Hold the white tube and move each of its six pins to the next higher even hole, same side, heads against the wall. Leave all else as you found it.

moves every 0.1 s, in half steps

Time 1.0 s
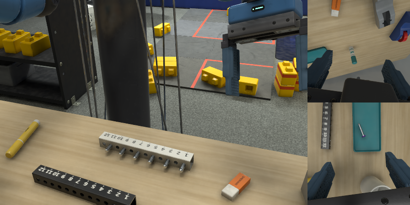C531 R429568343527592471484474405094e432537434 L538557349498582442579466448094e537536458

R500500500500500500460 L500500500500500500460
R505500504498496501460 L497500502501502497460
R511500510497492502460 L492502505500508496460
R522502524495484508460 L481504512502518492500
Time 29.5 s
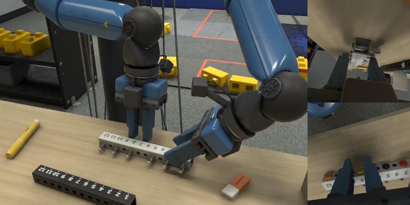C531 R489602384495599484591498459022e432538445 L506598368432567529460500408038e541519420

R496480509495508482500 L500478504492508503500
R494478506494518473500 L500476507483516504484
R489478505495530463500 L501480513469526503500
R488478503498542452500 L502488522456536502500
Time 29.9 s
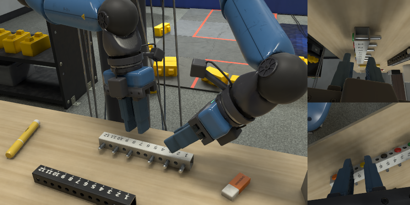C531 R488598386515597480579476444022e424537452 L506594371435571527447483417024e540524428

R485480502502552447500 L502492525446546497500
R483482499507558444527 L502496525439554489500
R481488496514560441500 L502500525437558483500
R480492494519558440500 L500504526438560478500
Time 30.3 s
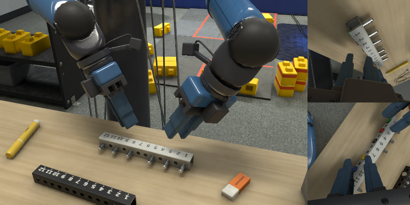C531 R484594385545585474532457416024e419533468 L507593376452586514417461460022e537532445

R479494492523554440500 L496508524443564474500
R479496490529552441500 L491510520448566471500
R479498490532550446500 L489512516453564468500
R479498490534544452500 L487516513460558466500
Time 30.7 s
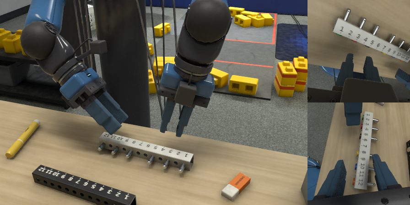C531 R479594383567568469481475405049e428531477 L505596380476597497404477518022e534536460

R480498491533536462500 L485516510468546468500
R485496491529528474500 L485514510477532475500
R492498495519518485500 L488510508486518483500
R496500498513510494500 L493506504492508488500
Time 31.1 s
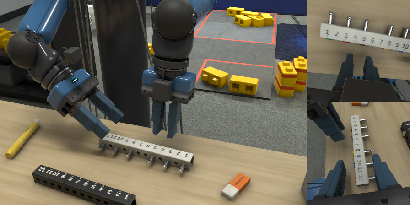C531 R476593382572561468461498408049e435531476 L502598382492599485408498540022e533537466

R498500501508504497500
R500500500502502499500
hold
L500500500
R500500500500500500488
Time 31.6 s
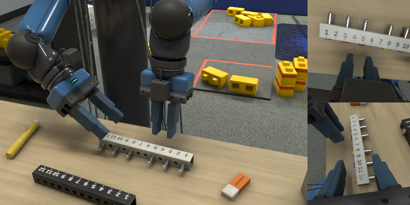C531 R476593382572561468460500409049e435531476 L502599382493598484408500540022e533537467

R505504497 L498506497
R508512495 L496512493
R508522495500498500500 L495518492500498500500
R506530494 L495522492
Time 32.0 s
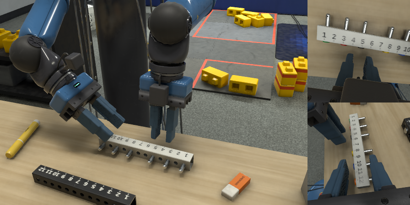C531 R477596381572561469460500408037e434532474 L501601381493599484408500540022e533537465

R502526496 L496520493
R500520500 L498516497
L499508498
R501502502
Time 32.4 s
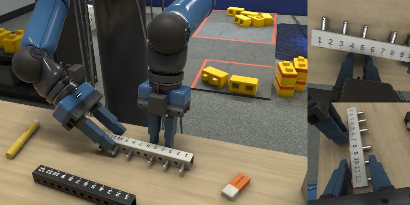C531 R477601380573561469460500408037e434533472 L500605380493599484408500539022e532537464

hold
R500500500500500500462
hold
R500500500
hold
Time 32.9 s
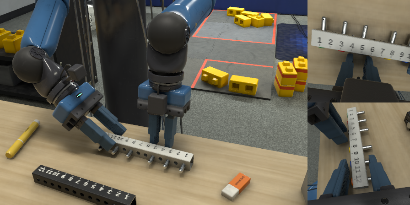C531 R478601380573561469460500408036e433533472 L500605380493598484408500539022e532537464

hold
hold
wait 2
L500500496
L496500490
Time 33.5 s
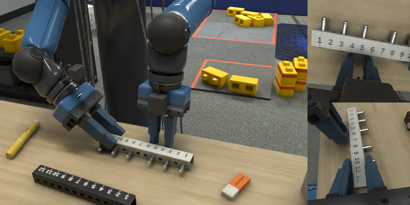C531 R478601380573561469460500408025e433533472 L500605380493598484408500539022e532537463

L496498490
L497498495
L499500498
hold
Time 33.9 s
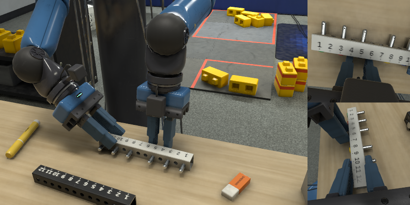C531 R478601380573561469460500408025e433533472 L500605378493599484408500539022e532537462

L499500498499500498478
hold
hold
hold
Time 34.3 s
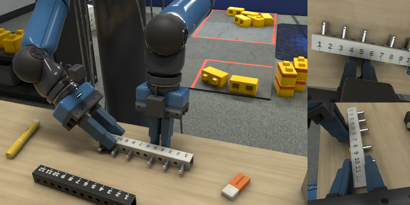C531 R478601380572561468460500408025e433533472 L500605378494599484408501539013e531537462

hold
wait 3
L504500510
L510500522
L515500535
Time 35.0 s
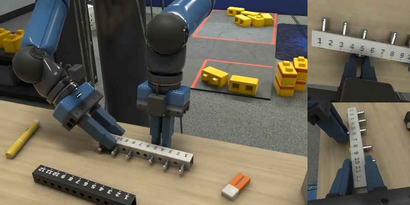C531 R478601380572561469460500408025e433533472 L500605380494598484408501539013e532537464

L519500540
L516500537
L512500530
L508500521
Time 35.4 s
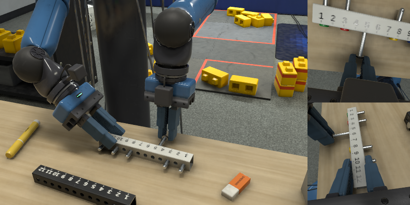C531 R478601380572561468460500408025e433533472 L504605388494598484408500539013e535538472

L506500513
hold
L501500502
hold
hold
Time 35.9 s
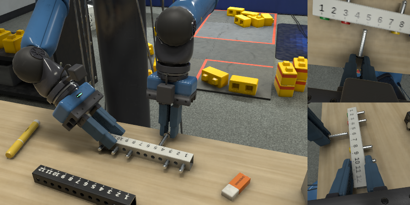C531 R478601380573561469460500408025e433533472 L505605390494598484408500539013e536538474

L490498504
L482498509
L483500506
L486500504
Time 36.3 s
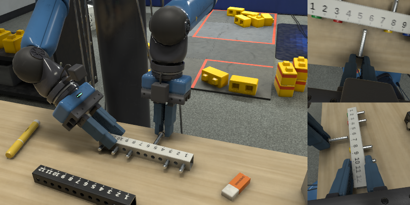C531 R478601380573561469460500408025e433533472 L502605391494598484408501539013e536538474

L492500498
L496498493
L496498490
L495500492
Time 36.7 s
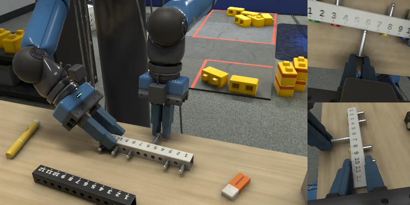C531 R478601380573561469460500408025e433533472 L500605390494599484408500539013e535538473

L497500495
hold
hold
L495500489
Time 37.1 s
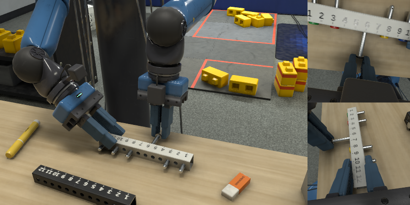C531 R478601380573561469460500408025e433533472 L500605389494598484408500539013e535538472

L490500478
L489500476
L490500480
L490500478
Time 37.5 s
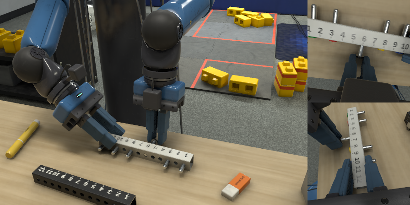C531 R478601380573561469460500408025e433533472 L498605385494598484408500539013e533537467

L488500474
L490500478
L493500485
hold
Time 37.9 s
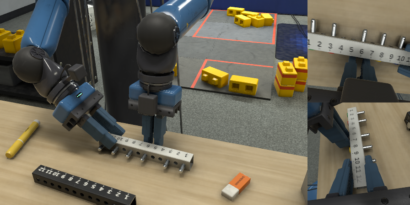C531 R478601380573561469460500408025e433533472 L496605380494599484408500539013e531537462

hold
hold
L500500500500500500510
hold
hold
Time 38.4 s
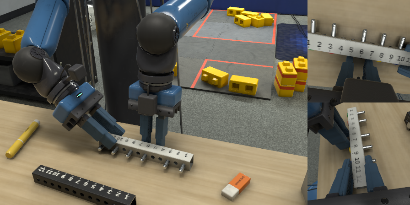C531 R478601380573561469460500408025e433533472 L496605380494599484408501539021e531537462

hold
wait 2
L503500505
L506500510
L514500510
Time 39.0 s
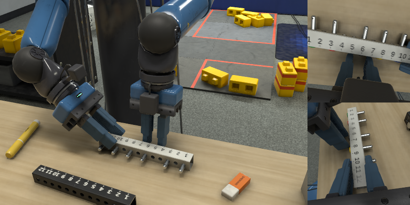C531 R478601380573561469460500408025e433533472 L497605381494599484408501539023e531537463

L521498503
L537498491
L549500480
L541500479
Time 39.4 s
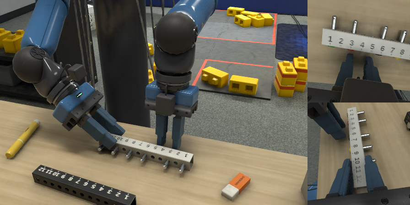C531 R478601380573561469460500408025e433533472 L505605379493598484408500539023e533537464

L527500483
L513498491500500500500
L505498497
hold
hold
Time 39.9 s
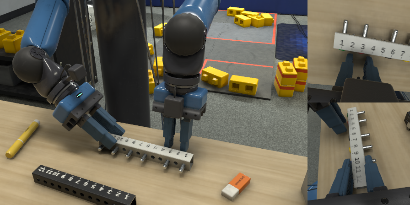C531 R478601380573561469460500408025e433533472 L508605377493598484408500539023e533537463

L496500493
L494500487500502500500
L495498489
L498500494
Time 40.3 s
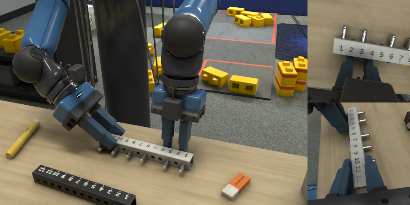C531 R478601380573561469460500408025e433533472 L507605375493598484408500540023e533537461

L499500498
hold
L499498498498500501477
hold
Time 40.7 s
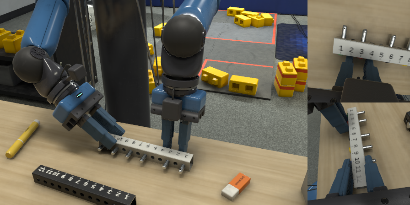C531 R478601380572561468460500408025e433533472 L507605375493598484408500540023e532537461

L500500500500500500500
L500500500
hold
hold
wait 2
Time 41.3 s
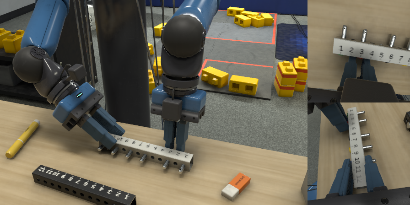C531 R478601380572561468460500408025e433533472 L507605375493598484408500540013e532537461

L504500510
L508500521
L514500534
L517500541
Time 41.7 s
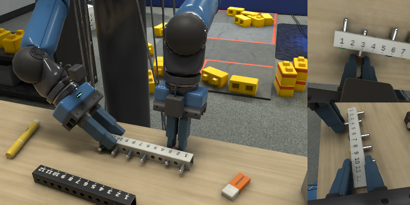C531 R478601380573561469460500408025e433533472 L509605379493598484408500540013e534537465

L518500539
L512500530
L508500521
L506500513
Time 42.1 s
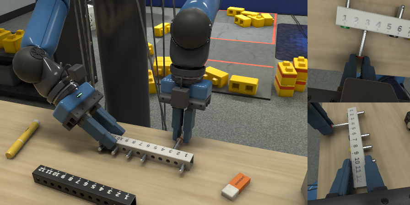C531 R478601381573561469460500408025e433533472 L512604386493598484408500540013e536538472

hold
L501500502
hold
hold
L492498505
